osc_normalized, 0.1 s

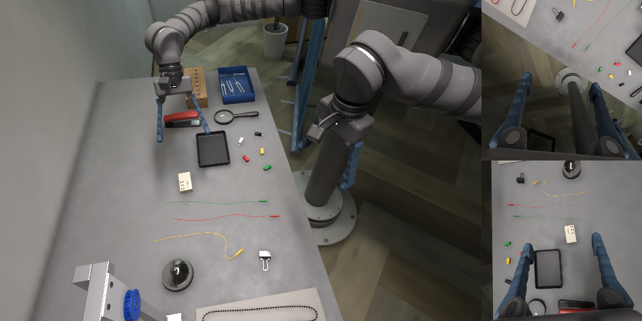R 601 -350 189, 33 37 -87, 75 -66 0, 124. L 531 47 272, 1 -1 -100, -38 -93 0, 124. Camera 950 106 756, -50 -36 -78, -58 82 0

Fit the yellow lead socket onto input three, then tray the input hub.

[0.011, -0.004, -0.036, 0.000, 0.000, 0.000, -0.79, 0.096, -0.045, -0.080, -0.017, -0.047, 0.012, -0.63]
